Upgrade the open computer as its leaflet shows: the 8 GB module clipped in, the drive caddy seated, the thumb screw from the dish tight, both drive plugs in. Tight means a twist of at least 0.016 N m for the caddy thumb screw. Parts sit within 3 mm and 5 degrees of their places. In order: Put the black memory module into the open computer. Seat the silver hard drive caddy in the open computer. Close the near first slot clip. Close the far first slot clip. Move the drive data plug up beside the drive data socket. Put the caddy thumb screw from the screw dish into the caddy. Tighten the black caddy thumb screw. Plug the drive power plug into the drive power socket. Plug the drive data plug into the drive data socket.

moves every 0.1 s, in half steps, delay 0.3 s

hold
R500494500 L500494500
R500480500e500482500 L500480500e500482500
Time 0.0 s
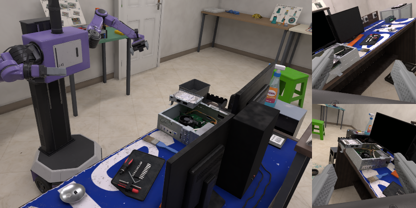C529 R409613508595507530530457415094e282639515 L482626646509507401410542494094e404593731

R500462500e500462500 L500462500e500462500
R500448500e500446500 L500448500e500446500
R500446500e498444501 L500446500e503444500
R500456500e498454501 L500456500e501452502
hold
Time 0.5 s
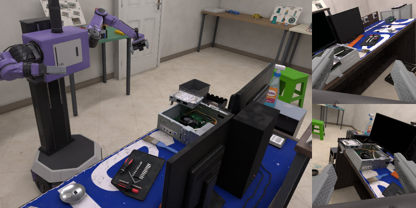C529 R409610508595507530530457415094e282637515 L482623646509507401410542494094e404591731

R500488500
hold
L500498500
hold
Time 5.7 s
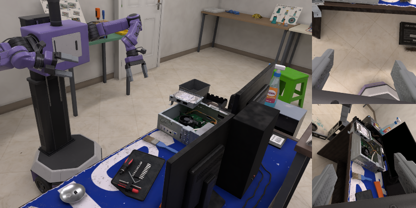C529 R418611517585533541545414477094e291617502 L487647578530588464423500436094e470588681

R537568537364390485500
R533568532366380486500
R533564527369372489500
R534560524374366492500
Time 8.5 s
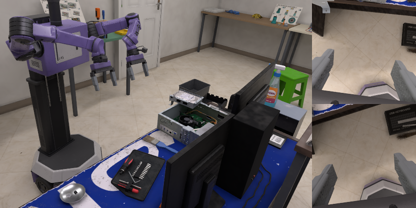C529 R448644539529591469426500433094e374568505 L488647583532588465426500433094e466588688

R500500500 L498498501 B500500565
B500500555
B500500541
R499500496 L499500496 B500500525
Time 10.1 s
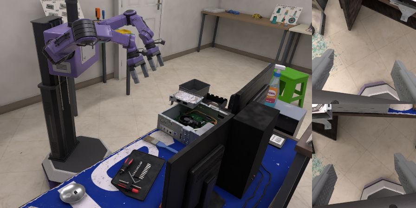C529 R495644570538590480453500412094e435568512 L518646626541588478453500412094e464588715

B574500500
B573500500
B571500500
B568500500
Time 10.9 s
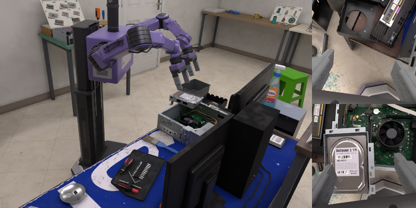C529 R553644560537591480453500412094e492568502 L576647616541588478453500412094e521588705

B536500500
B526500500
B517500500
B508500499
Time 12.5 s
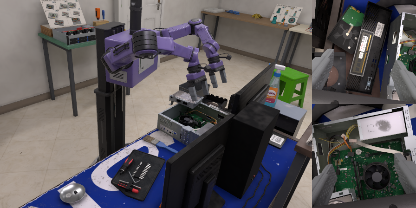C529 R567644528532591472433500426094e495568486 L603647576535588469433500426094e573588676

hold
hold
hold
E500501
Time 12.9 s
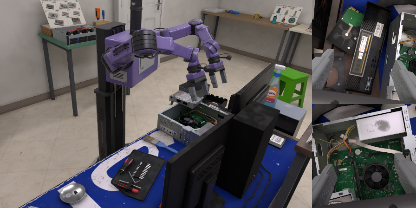C529 R568644528531591471433500426094e495568486 L604647577535588468433500426094e573588676

E495515
E487540
E479562
E478566
E484548
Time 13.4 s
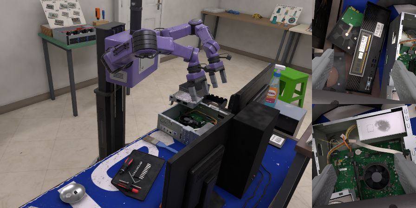C529 R568644528532591472433500426094e495568486 L604647577535588468433500426094e572588677

hold
hold
hold
hold
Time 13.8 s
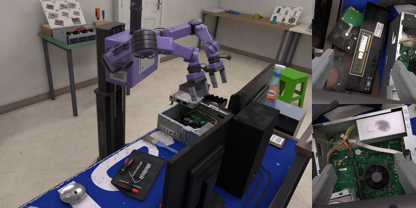C529 R568644528532591472433500426094e495568486 L604647577535588468433500426094e572588677

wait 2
R511504507504500502460 L495514504500502497460
R522510515511500504460 L489530506499502493460
R546522533522502508460 L480564513499506486460
R567530546531502511485 L472592519498508478460
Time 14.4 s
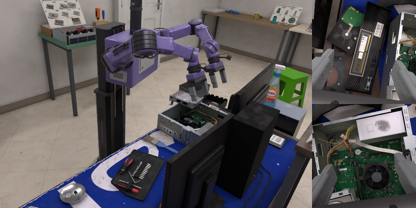C529 R568644528532591472433500426094e495568486 L604647577535588468433500426094e572588676

R583538557538504513500 L466616524497510474460
R591542564540504515500e571570526 L464624526499512473484
R592546565538504513500 L472622519498510478500
R592550568534502511500 L484612512498508484500
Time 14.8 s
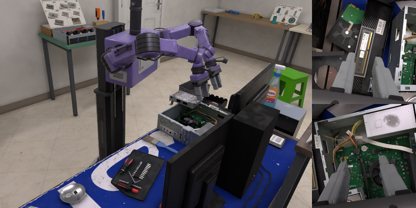C529 R573647532528594480432504427049e500571488 L601655578539586467431504428016e572591678

R589554568529502508500 L498598504
R586556570522500506500 L506578501
R581560571515502503500 L507556499
R577562572 L506536501
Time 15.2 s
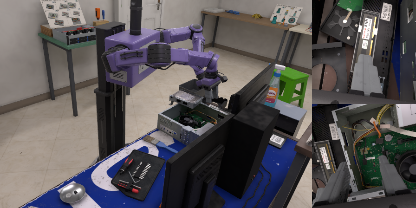C529 R588654542520598499430513430049e512582493 L597674582548580464429512431000e573599679

R573562570504500499500e550566593 L503520500
R568560566e541568595 L501512502
R555550554
R541538539
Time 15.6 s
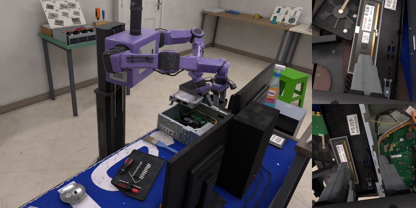C529 R601663553516598509429518432049e522592505 L598685582549579463428513432000e575604677

R524522521
hold
hold
hold
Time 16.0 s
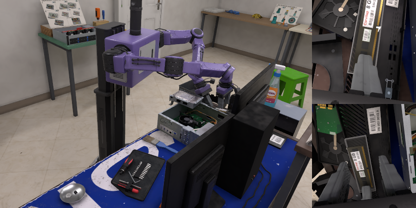C529 R611672562516598510429518432049e528602519 L598686582550579463428513432000e575604677

hold
hold
hold
R502500499
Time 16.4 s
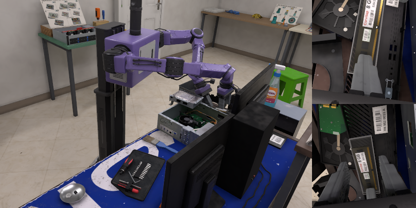C529 R612673564517598510429519432049e529603522 L598686582550579463428513432000e575604677

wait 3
R503508500
R504516502
R508534507
R510548510
R510552510
R509544508
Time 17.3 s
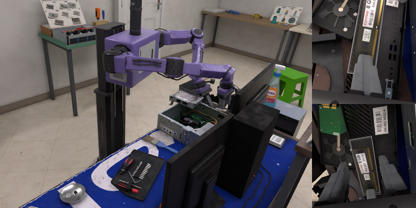C529 R612674564517598510429519432049e529604522 L598686582550579463428513432000e575604677

R507532505
R504520502
hold
hold
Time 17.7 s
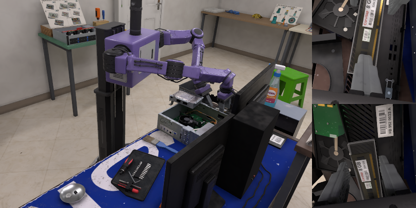C529 R614681565516598510429519432049e530609527 L598686582550579463428513432000e575604677

hold
R500502500500502500497
hold
R500500500500500500497
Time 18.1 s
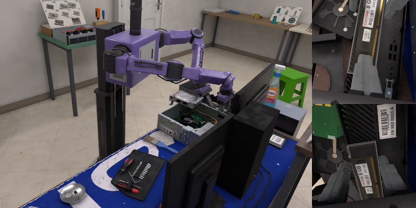C529 R614684565517598510429519432049e530611528 L598686582550579463428513432000e575604677

hold
R502500499500500500497
hold
R502502499500500500497
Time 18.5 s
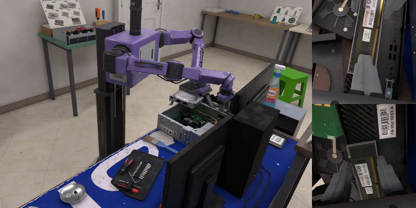C529 R614684565517598510429519433043e530611528 L598686582550579463428513432000e575604677

hold
R500500500500500500497
hold
R500500500500500500497
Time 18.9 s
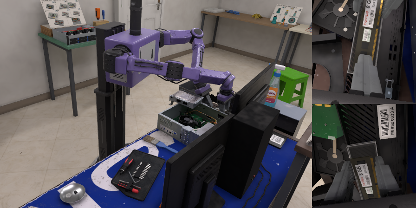C529 R614684565517598510429519433037e530611528 L598686582550579463428513432000e575604677

hold
R500500500500500500497
hold
R500500500500500500497
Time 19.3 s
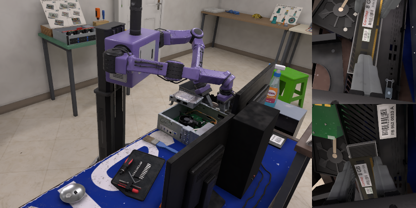C529 R614684565517598510429519432031e530611528 L598686582550579463428513432000e575604677

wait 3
R502500499500502500497 L497494502
L493484508501500502516
L492462522502498506500
L496444537504496512500
R498494501500500500500 L508430552508490527500
R498484501 L521424560511488543500e466462550
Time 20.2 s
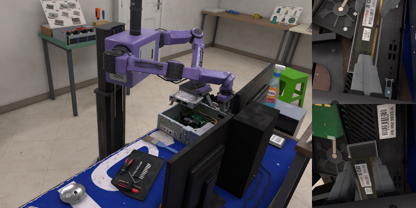C529 R614684565517598509429519432030e530610528 L598686582549579463428513432000e575604677

R500468500 L527418545507490558500e471466541
R500452500502500499500 L525416519501496566500
R499438498508498497500 L519416488491502566500
R496428498516494495500e488464443 L514418466484506564500
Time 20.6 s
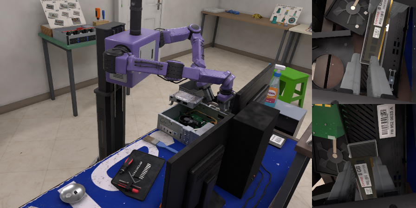C529 R614683565517598509429519433030e530610528 L598676590542585468430508429016e570599685

R491422495533490487500e479470402 L510420451477508561500
R484420492548484480500e465486372 L507422444475510558500
R479422489559482474500e450504356 L507424441473510557500
R473424485565480472500e437528359 L505426442475510555500
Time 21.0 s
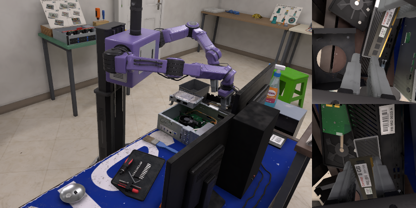C529 R614676565518598511429521433030e529605524 L602665592514594469432486428016e569595686

R470428485565480472500e434548377 L507426444475510555500
R472432484563482473500 L508428448477510551500
R477444487551486478500 L506442459479508542500
R483460488538490483500 L504458469485506530500
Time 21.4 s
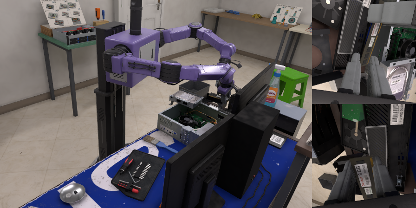C529 R611662564527587541440548437030e523604503 L603651582479587456439453436016e573594679

R489476493 L502476483491504517500
hold
R498496501504498499500
R500500500
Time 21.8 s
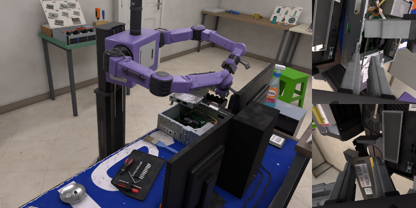C529 R607653562533567566453572450030e514612489 L604641575456573448451432446016e577596669

hold
hold
L496506495
L491512492
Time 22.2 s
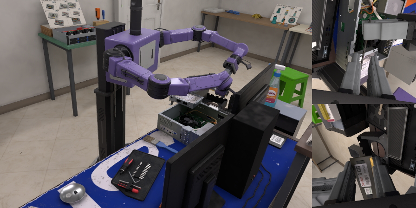C529 R607651562533564570455576452030e512613488 L604640574453571447453429448016e577596668

L484524482503498500500
L477534475504498502500
L477536475
L480530478
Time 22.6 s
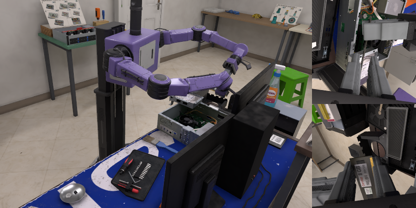C529 R607651561533563570455576453030e512613488 L604641573453571447453429447016e577596668

L488520484
L493512491
hold
hold
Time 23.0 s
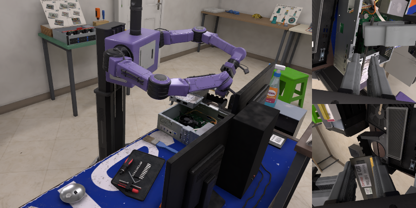C529 R607651561533563570455576453030e512613488 L601646570453571448454430446016e578598666

hold
L498500501500500500484
hold
hold
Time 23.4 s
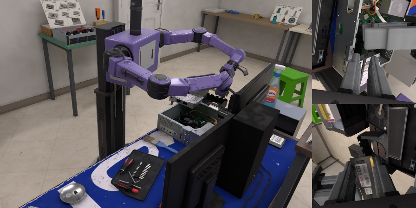C529 R607651562533564570455576453030e512613488 L600647568453571448454430446016e578599665

L500500500
hold
hold
hold
hold
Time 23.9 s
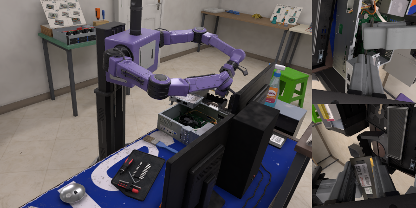C529 R607651562533564570455576453030e512614488 L600647568453571448453430446001e578599666

R500498500500502500516
hold
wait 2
R498498497
R494492489
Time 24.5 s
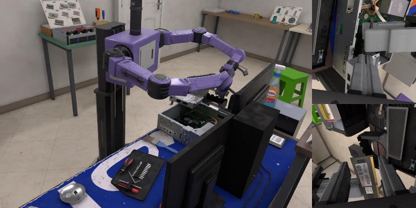C529 R607651562533564570455576453046e512613488 L600647568453571448454430446001e578599665

R481482479496500501536
R461472467490498503500
R430470469476498511500
R396480480459498519500e466420466
R368492497444498526500e470402478
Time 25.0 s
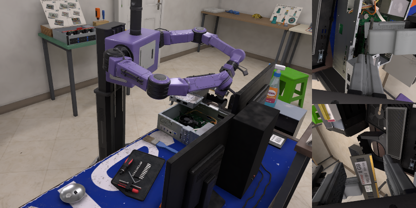C529 R606650560533564569454575453077e511613487 L600647568453571448454430446001e578599666

R354504508435498531500e480390498
R352512519431498532500e500392523
R358522536432498533500
R371530550435498531500
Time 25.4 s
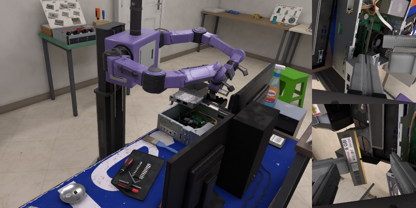C529 R592647557527577557449562440082e506602481 L600647568453571448454430446001e578599666

R384536563440498527500
R406536561449498522500
R430530550461498518500
R456520532476500511500
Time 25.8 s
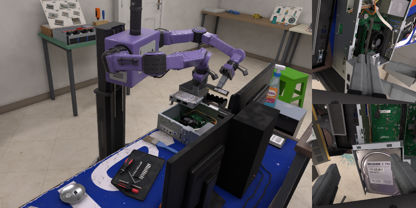C529 R570649562512596526442528423082e507585486 L599647568453571448454430446001e578599665

R477510516488500507500
hold
hold
hold
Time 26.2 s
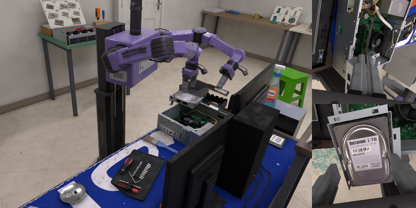C529 R557654571501600502441502419082e514575501 L600647569453571448454430446001e578599665

hold
hold
L500500500
R498500501e502506499
Re502506499
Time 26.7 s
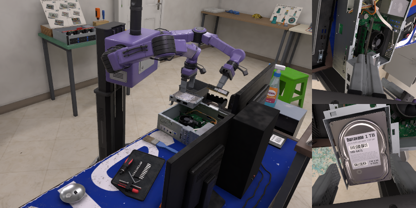C529 R556655571500600500441500419082e514575503 L600647568453571448454430446001e578599665

hold
R498498501
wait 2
R500508500
R500520500
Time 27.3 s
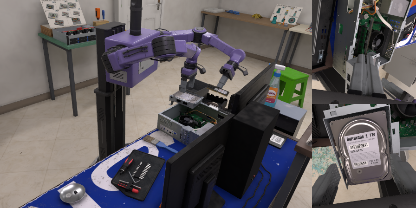C529 R556655572500600500441500419082e515575502 L600647568453571448454430446001e578599666

R499538498
R498552497500498500500
R499550498
R499540498
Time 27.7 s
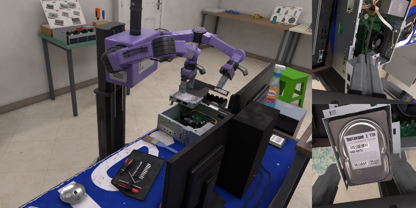C529 R556656572500600500441500419082e515576503 L600647568453571448454430446001e578599666

R500526500
R500514500499500498500
hold
hold
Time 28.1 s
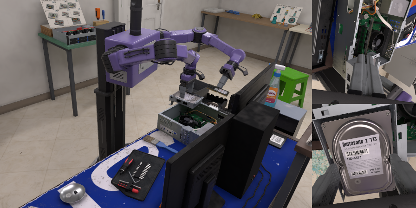C529 R555664571500600500442500419082e517579503 L600647568453571448454430446001e578599666

R500502500
R500502500500500500512e502508496
hold
hold
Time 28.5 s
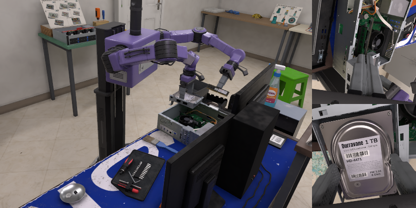C529 R555665571500600500442500419082e517580503 L600647568453571448454430446001e578599666

hold
hold
hold
hold
